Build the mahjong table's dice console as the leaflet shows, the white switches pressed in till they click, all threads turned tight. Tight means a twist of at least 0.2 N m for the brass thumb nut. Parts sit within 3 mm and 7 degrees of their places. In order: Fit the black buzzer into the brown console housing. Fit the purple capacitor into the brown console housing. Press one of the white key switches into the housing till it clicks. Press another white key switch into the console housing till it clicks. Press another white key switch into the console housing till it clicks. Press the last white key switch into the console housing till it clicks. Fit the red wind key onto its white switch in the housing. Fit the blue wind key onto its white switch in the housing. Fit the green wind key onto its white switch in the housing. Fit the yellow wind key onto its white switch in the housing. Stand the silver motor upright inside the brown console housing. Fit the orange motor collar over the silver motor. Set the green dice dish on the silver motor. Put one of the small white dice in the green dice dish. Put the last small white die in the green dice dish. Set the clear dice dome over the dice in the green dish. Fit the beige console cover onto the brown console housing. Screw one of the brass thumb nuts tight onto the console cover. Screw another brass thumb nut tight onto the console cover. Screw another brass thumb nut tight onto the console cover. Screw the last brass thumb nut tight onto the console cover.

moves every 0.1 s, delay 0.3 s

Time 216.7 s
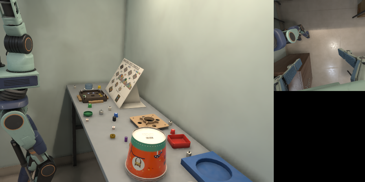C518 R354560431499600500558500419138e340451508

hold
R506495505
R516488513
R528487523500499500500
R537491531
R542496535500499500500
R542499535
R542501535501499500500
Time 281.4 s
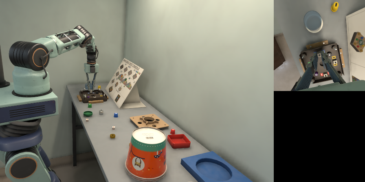C518 R422617623500600500591500541015e424520540

R500503501
R500505501
R500505500
R499505500
R499505500
R500506500
R500505500
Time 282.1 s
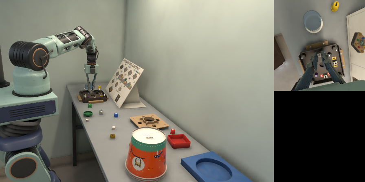C518 R423618624500600500591500541015e424521541

R500505500
R500505500
R500507500
R500509500
R500511500
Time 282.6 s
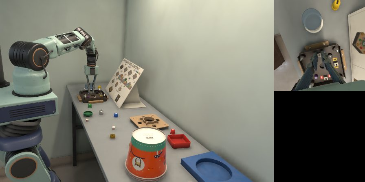C518 R422621624500600500591500541015e423523541

R500513500
R500501501
hold
hold
hold
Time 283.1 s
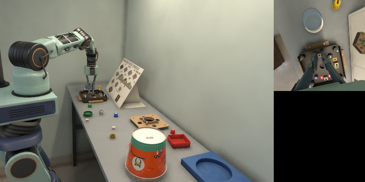C518 R422621624500600500591500542015e423523541

hold
hold
R500500500
hold
hold
hold
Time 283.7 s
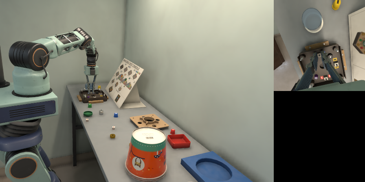C518 R422621624500600500591500541015e423522541

R500500500500500500510
R500500500500500500507
hold
hold
R500496500
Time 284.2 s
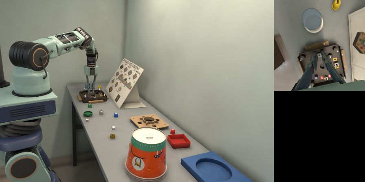C518 R422621624500600500591500541022e423522541

R501481500
R505469495500502500500
R517467483500506500500
R529474472500509501514
R536481465500510501500
R537487463499510500500
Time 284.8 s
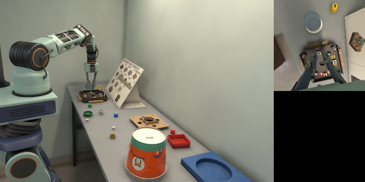C518 R425610621501600500593499538022e427512538

R537490463499510500500
R538492463499510501500e524478471
R539493462499509501500e524482471
R538494462499508500500e520482471
R538496462500508500500
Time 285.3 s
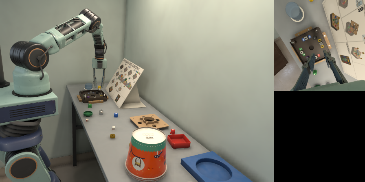C518 R444603603500600500598499522036e441495522

R538497462500509500500
R539497462499509500500
R538497463499508500500
R538499462499508500500
R539499462500508500500
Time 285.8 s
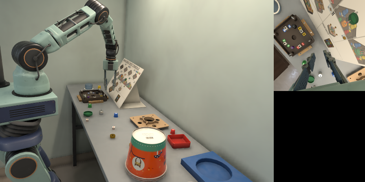C518 R465601583500600501600500505036e451486507

R538500463500508500500
R538500463499508500500e513498475
R538500462499508500500
R539501462500508500500
R539501462500508500500
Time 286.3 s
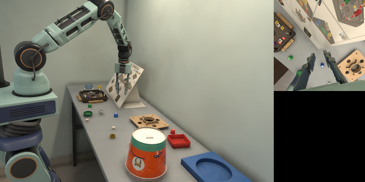C518 R488600561500600500599500489036e458483494

R538502462500508500500
R538503462499509499500
R538504463499508499500
R539504463500508500500
R539505462500508500500
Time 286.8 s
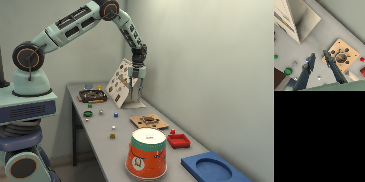C518 R509601540500600500596500473036e465484482

R538505462500509500500e513513480
R537507462500509499500e514516481
R539508462500509499500
R538509463499508500500
R537511463499509500500
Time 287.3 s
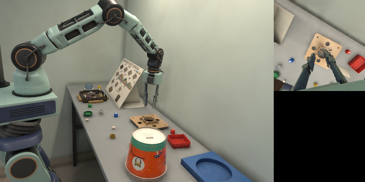C518 R530604520500600500591500458036e472490472

R536515464500509499500
R534519466500508499500
R527523473500506499500
R516525485
R506520494
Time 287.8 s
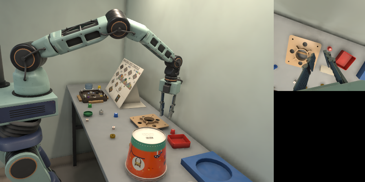C518 R550611501499600500583501444036e479504466

R501510500
hold
hold
R500500500
hold
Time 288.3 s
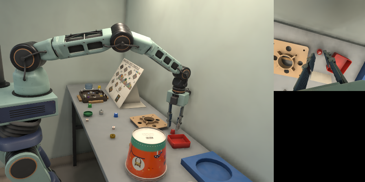C518 R554619497500600500582500442036e482512465

R500500500
R500501500500502500500
R501505500500506500500
R502510500500508500500
R501513500500505500500
R500512500500502500500
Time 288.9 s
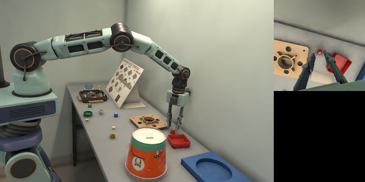C518 R554620497500600500579500439036e482512466

R500507500
hold
hold
R500500500500500500481
hold
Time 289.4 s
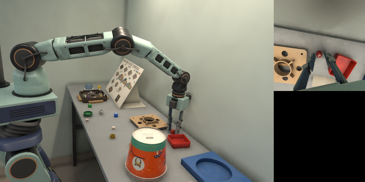C518 R555624497500600500576500435036e482516467

hold
hold
hold
hold
R498495501500500500495
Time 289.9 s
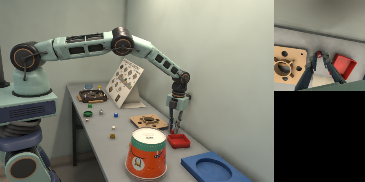C518 R555624497500600500576500435021e482516467

R495482505500499500500
R488471511500497500500
R475471521500494500500
R465477530500492501500e487465505
R460483535499492501500e486469508
R459487534499492501500
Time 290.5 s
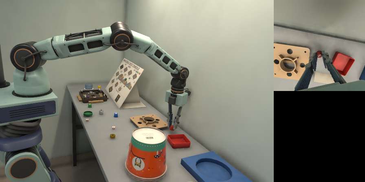C518 R551616500501600500578499437021e479504467

R458489535500492501500
R459490536501493501500
R459492536500493501500
R459494535500493501500
R458494536500493500500
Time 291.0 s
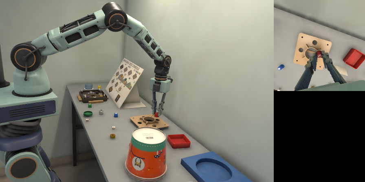C518 R527607520501600500587499451021e471489473

R458495535500494500500
R458496535500494501500
R458497536501493501500
R459497536501493501500e489495517
R458497536500493500500e489497519
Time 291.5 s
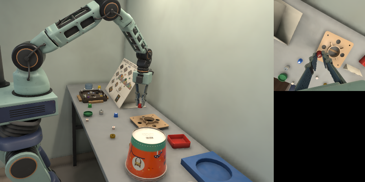C518 R504605539501600499593499462021e462482484

R458498535500494500500
R458499536500494501500
R458500535500493501500
R459501535500493500500
R458501535501493500500
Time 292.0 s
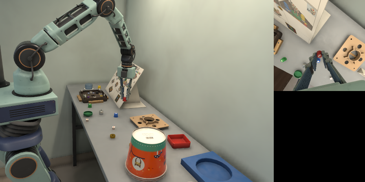C518 R483603556501600500596499473021e455480494

R458501536501494500500
R459502536501493500500
R458503536500493500500
R459505535500493500500e486514526
R459507535500493500500e486517526
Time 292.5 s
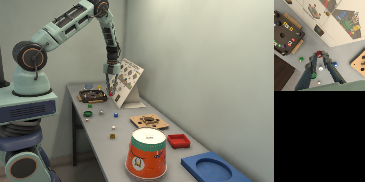C518 R458604577501600500599499487021e446482508

R461511533501493500500
R466515528501494500500
R479518517
R492518507
R499511501
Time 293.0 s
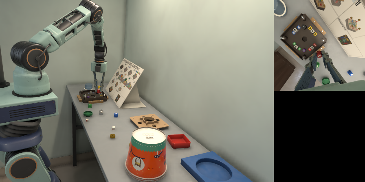C518 R438608594501600500600499499021e438491522

R500503500500499500500
hold
hold
hold
hold
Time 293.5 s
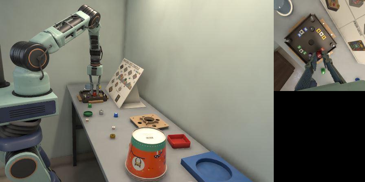C518 R434614597501600500600499501021e437494525

R500502500500501500500
R500505500
R500506500500501500500
R500505500
R500505500500501500500
R500504500
